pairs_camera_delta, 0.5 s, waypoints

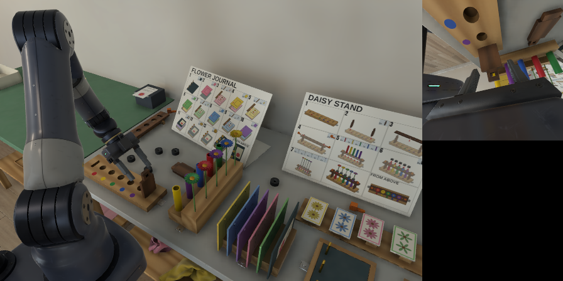R -237 98 915, 59 79 13, 55 -51 66, 66. Base. Camera 727, -2 -80 -60

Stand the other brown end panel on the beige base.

position x=+26 y=-38 z=+69 rotation rx=+14.0 ry=-10.7 rz=+16.6 grip=+4 | base forward=+0 left=+0 turn_left=+0.0
